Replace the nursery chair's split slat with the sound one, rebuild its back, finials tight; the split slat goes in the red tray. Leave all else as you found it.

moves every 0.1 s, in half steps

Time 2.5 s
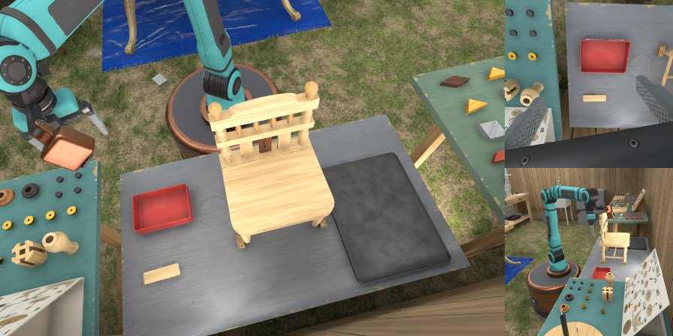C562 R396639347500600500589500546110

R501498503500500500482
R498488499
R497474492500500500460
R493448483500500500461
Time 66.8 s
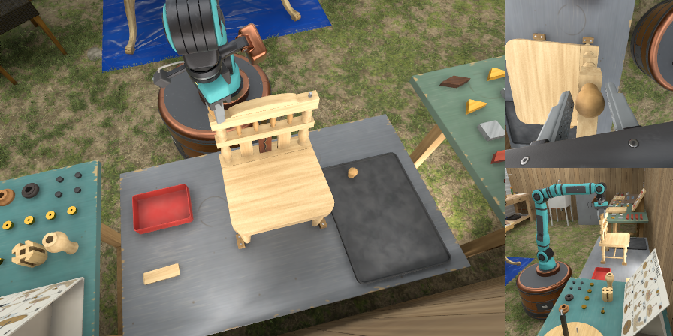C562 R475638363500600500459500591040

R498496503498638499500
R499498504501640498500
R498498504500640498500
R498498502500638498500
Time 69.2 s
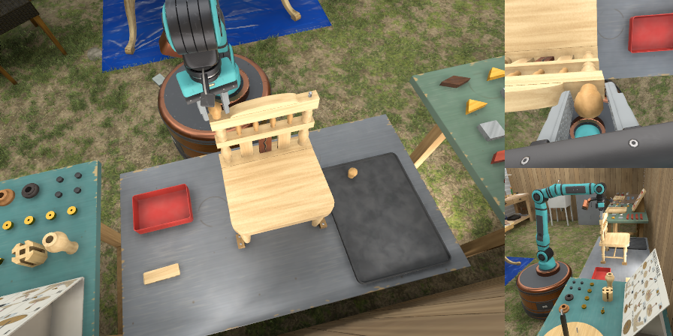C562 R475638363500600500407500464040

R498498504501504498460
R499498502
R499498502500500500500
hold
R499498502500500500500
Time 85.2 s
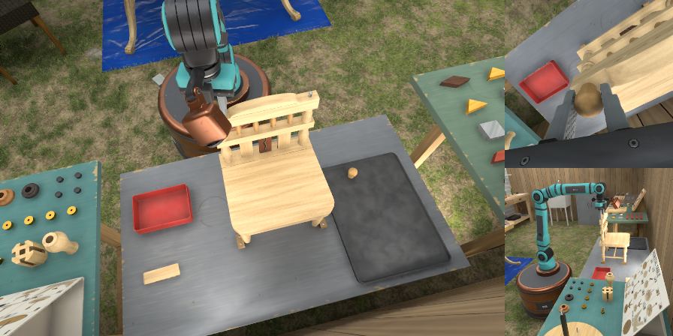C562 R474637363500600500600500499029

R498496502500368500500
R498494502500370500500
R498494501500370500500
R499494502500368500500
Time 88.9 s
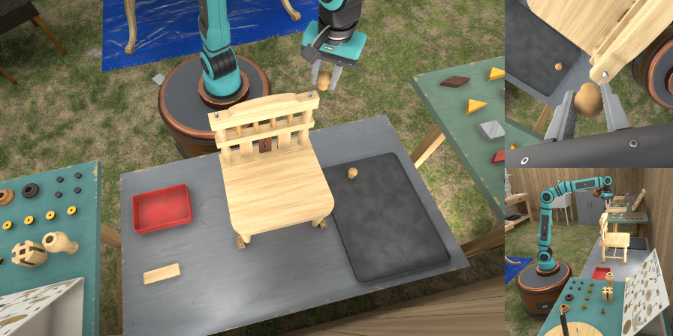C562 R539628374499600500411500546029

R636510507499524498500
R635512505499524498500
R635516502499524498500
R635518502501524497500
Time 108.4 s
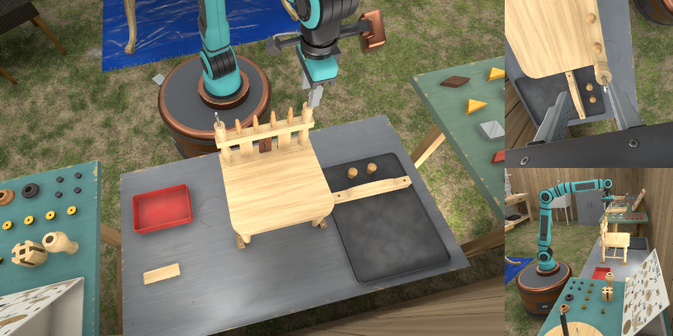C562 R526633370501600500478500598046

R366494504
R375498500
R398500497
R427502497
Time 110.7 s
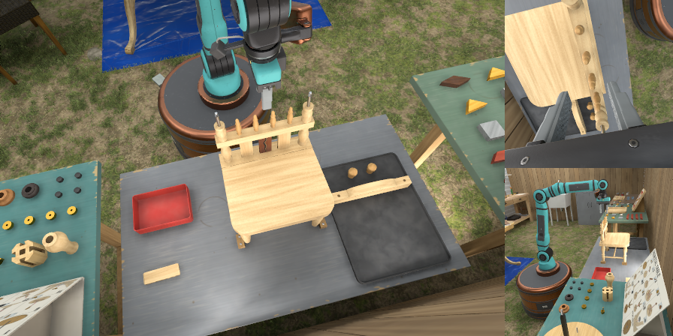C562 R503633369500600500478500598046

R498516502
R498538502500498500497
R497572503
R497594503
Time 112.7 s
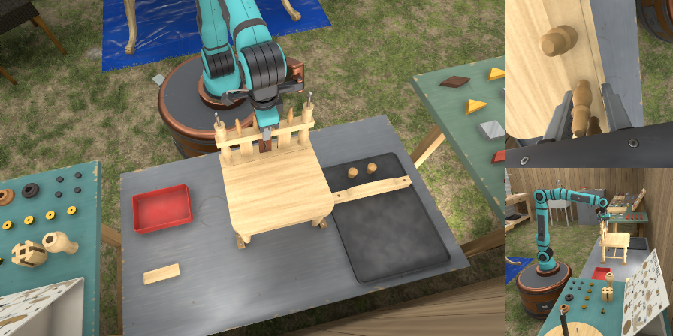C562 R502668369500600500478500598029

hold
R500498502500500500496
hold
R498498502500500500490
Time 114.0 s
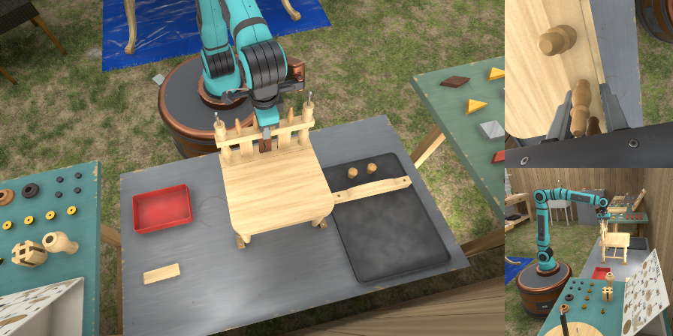C562 R503667369500600500478500598027

R498448502
R498438502
R498430502
R500426502
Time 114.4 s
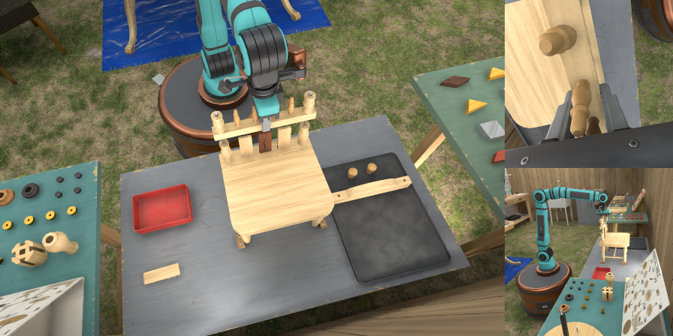C562 R502657369500600500478500598027

R500426502
R500426502
R498428502
R498428502
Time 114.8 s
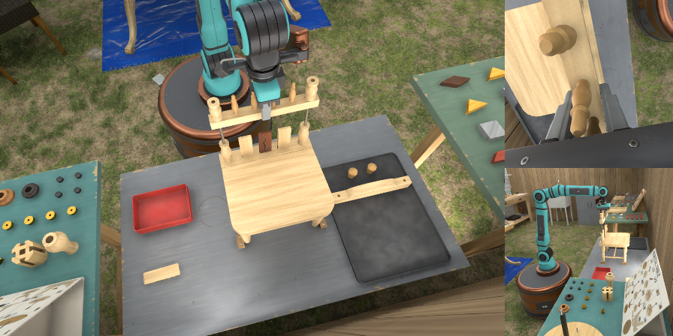C562 R503645369500600500478500598027

R498428502
R500436502
R500446502
R500464502
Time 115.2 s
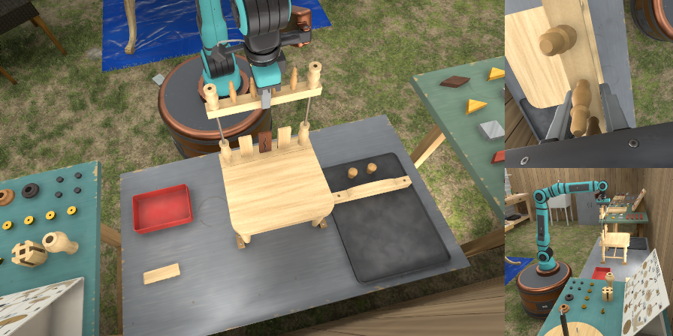C562 R503635369500600500478500598027

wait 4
R497496503
hold
R495498505
hold
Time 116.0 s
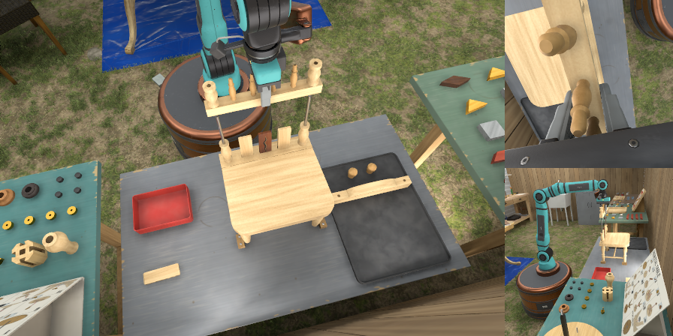C562 R502634369500600500478500598027

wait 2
R500496502
hold
R504490501
R511482498
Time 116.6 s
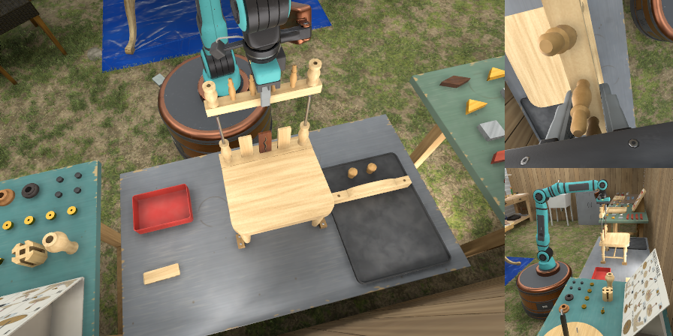C562 R502634370500600500478500598027

R529474490
R553474481
R582478471
R604486463
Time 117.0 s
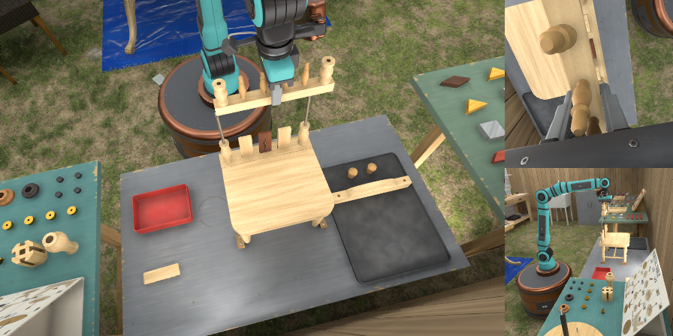C562 R510630366500600500478500598027

R618492458
R622494454
R624498454
R623500456
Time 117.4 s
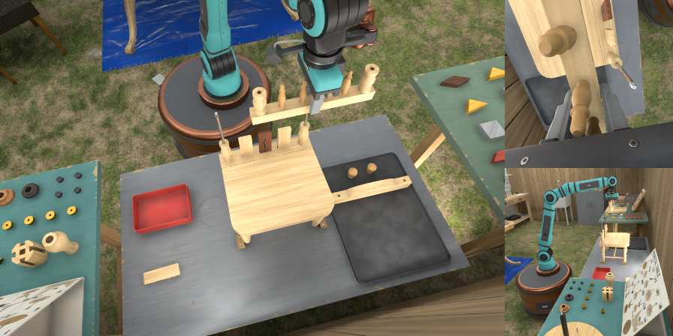C562 R531629358499600500478500598027

R623504456
R623510456
R622518456
R620528456
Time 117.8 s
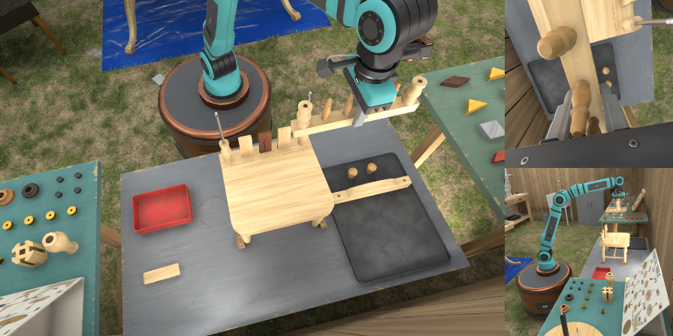C562 R553631350499600500478500598027

R617538457
R615546457
R611554460
R606564461
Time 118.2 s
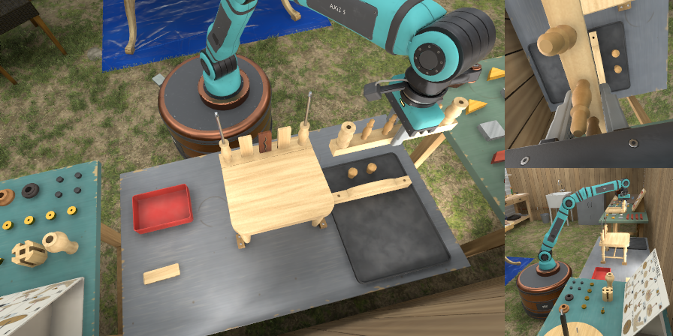C562 R573639342499600500478500598027

R595578465
R584590469
R570602476
R553612483
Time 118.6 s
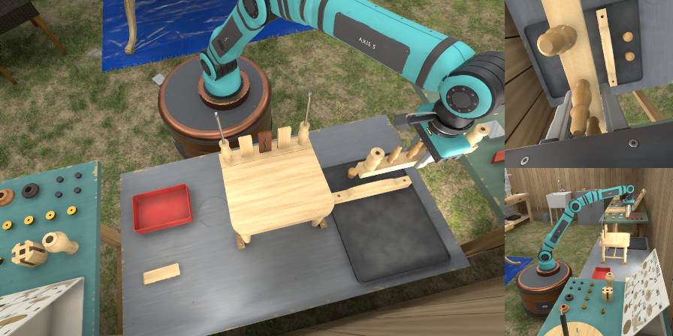C562 R589655336499600500478500598027

R537622489
R522626494
R511628498
R502628500
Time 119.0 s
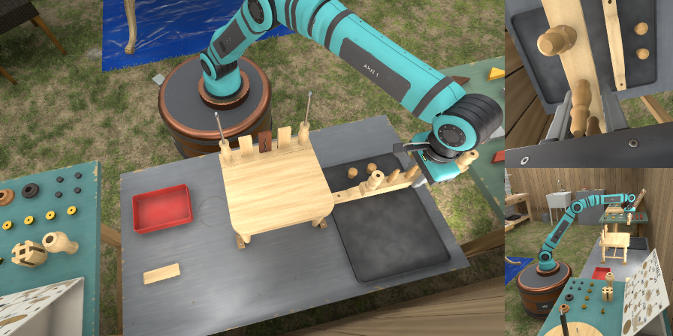C562 R594677334500600500478500598027

R500628502
R500628502
R500630502
R498630502
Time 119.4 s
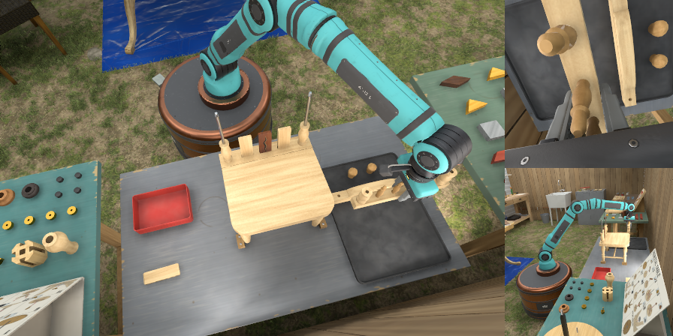C562 R595700334500600500478500598027

R498628502
R497622503
R499612504
R499600504
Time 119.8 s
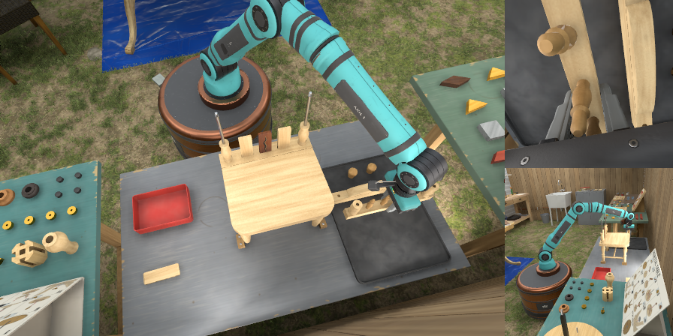C562 R594722334500600500478500598027

R500584502
R498568502
R498552502
R498538502
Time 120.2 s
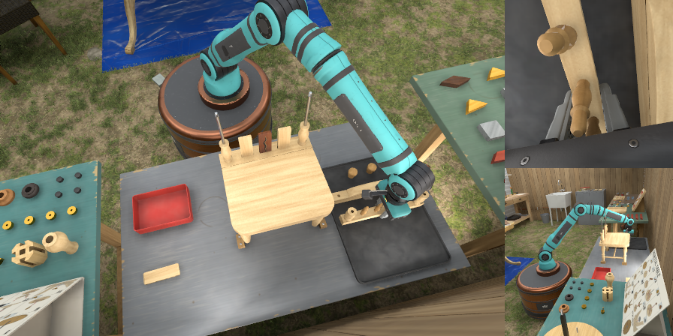C562 R594736334500600500478500598027

R500524502
R500510502
hold
hold
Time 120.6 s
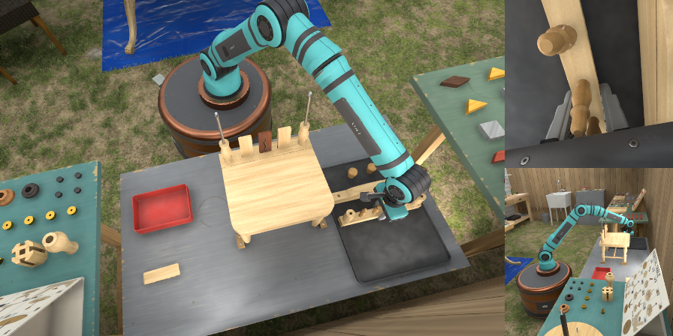C562 R594740335500600500478500598027

R500498502500500500519
hold
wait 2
R498496502
hold
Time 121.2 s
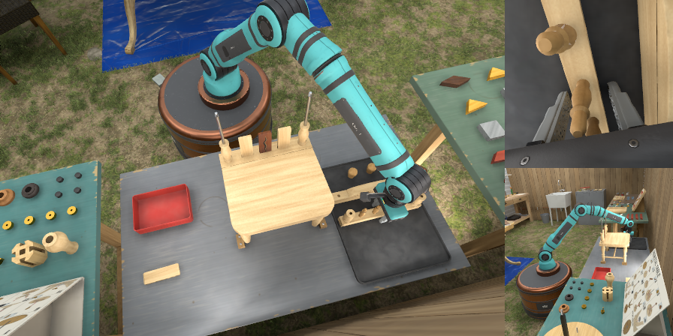C562 R594740335500600500478500598046

hold
hold
R500496500
hold
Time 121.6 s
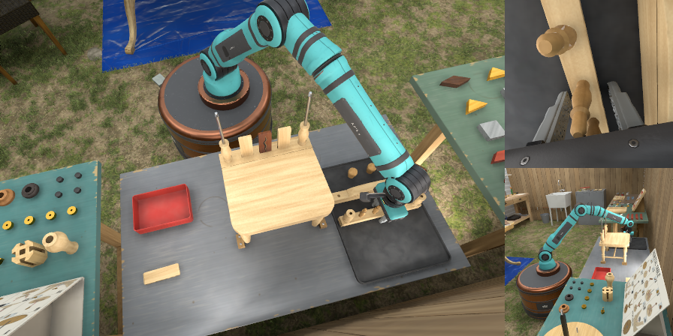C562 R594740335500600500478500598046

R500496498
R500496500
hold
hold
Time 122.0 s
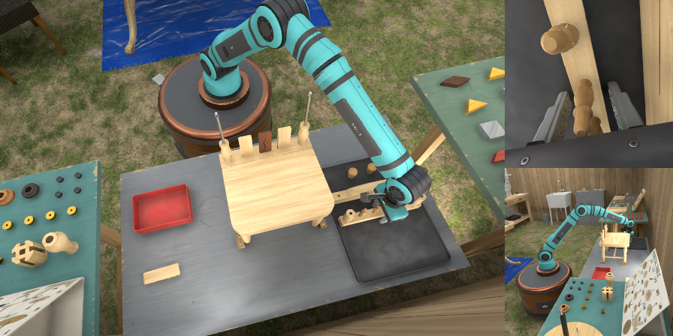C562 R595740334500600500478500598046

hold
hold
hold
hold
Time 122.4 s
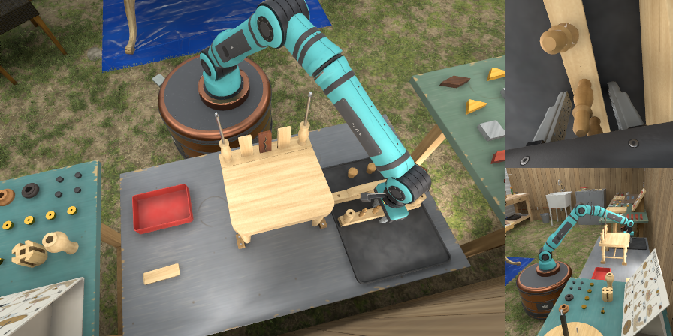C562 R595740334500600500478500598046

R500472502
R500446502
R500406502
R498380502
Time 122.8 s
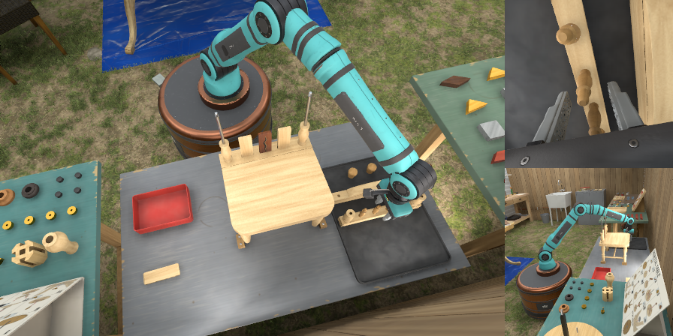C562 R595730334500600500478500598046

R498364502
R498358502
R500356502
R500356502
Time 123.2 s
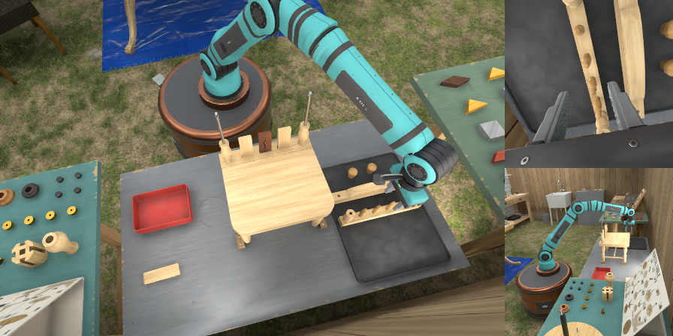C562 R595707334500600500478500598046

R500356502
R498356502
R500358502
R498358502
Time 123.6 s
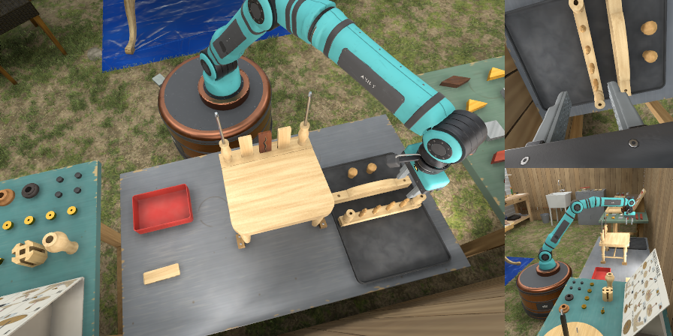C562 R595682334500600500478500598046

R495358503
R490358508
R478362518
R463368529500500500497
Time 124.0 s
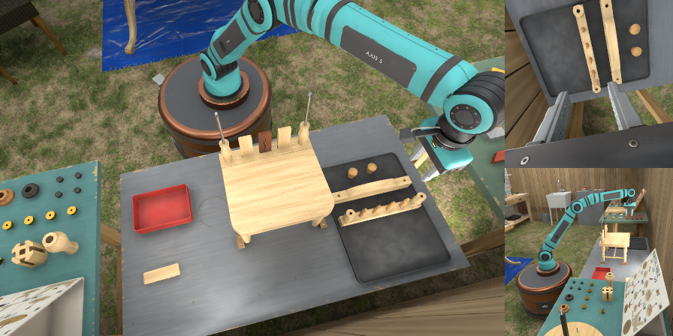C562 R593658336500600500478500598046

R441380542
R429392552498502498500
R429416552490506491500
R437438543481512485500
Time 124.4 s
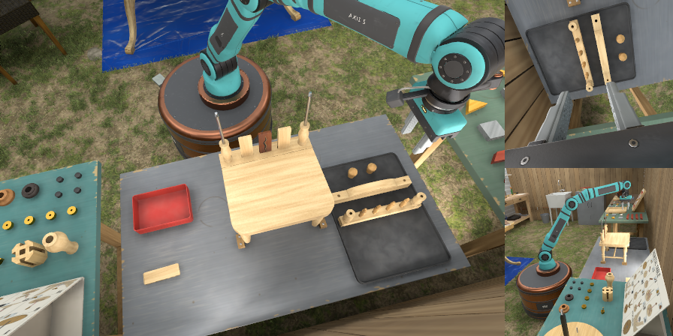C562 R582641343503600497480504598043

R448454535472516479500
R455462529468518473500
R459462526467520470500
R458462527468520469500
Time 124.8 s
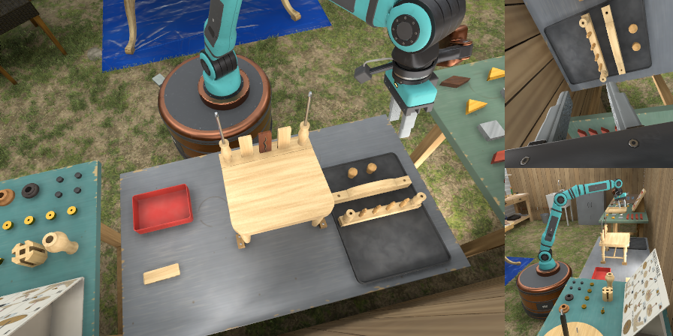C562 R574635348516596478493524597043

R460462525468520471500
R459462526468518470500
R459460526467518468500
R459460526469518466500
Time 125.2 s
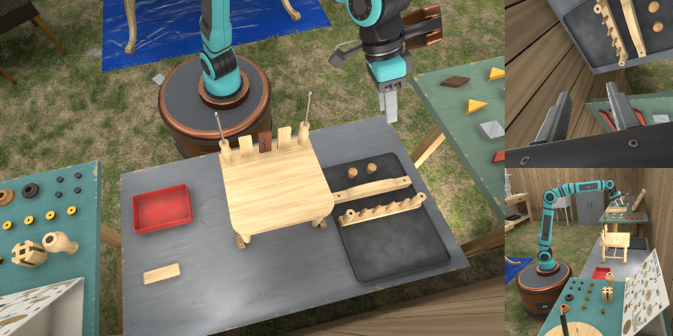C562 R567629352529586458510541591043

R459460526469518466500
R459460526469516466500
R457460525469516466500
R457458527470516464500
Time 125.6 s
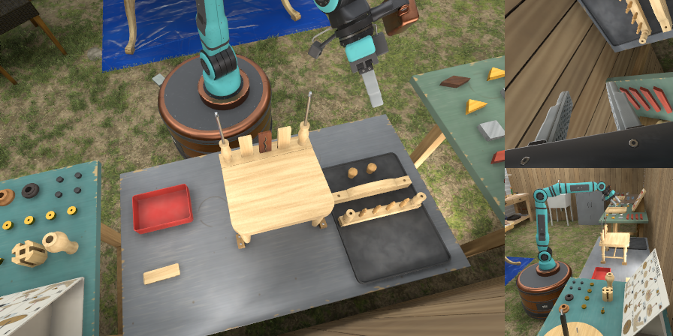C562 R560623356540569440528553580043

R455460527472516465500
R453464527472514463500
R443464528474516464500
R431466531477518461500
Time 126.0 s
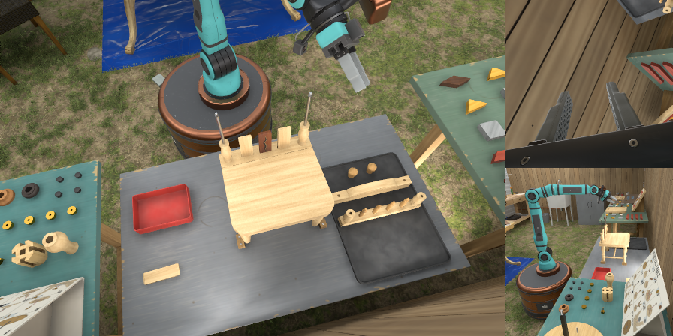C562 R552617360547549427547557568043

R421468532478520462500
R414476529480520461500
R408484525482520460500
R404492521483520461500
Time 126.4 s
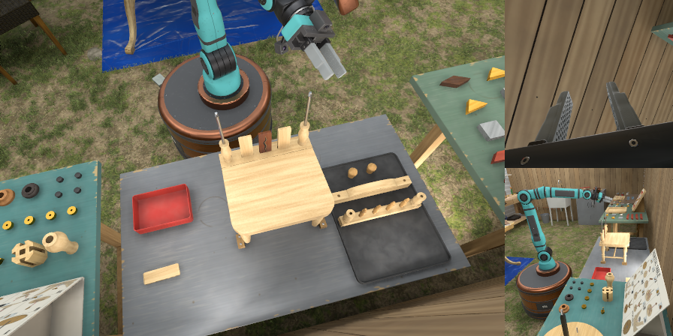C562 R538613365547529417567550555043

R398500516483520459500
R393508513484520460500
R389520509485520459500
R390530508486520460500
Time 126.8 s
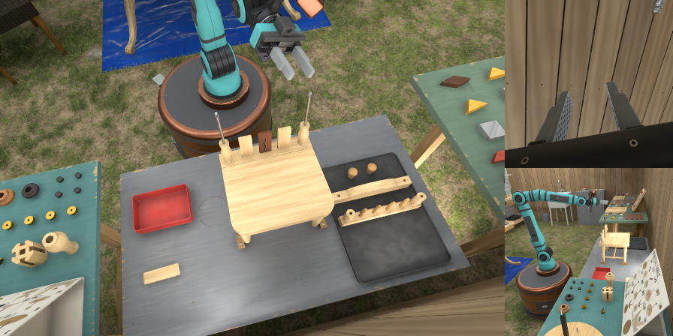C562 R520615367541510409583536542043

R394552508491522459500
R405574506496524459500
R426600504502522462500
R448620501505520464500
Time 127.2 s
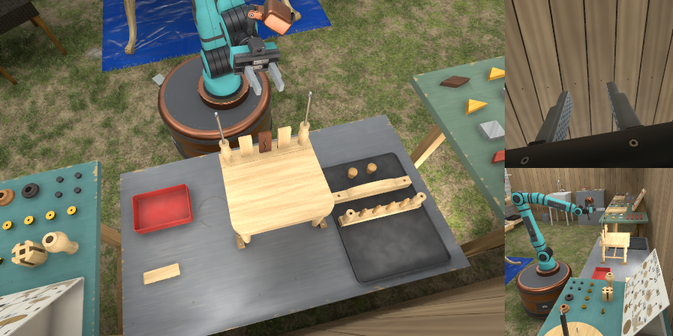C562 R506628369531499405594515530043

R470634500508518470500
R482640499509516474500
R492640501507512483500
R496640500
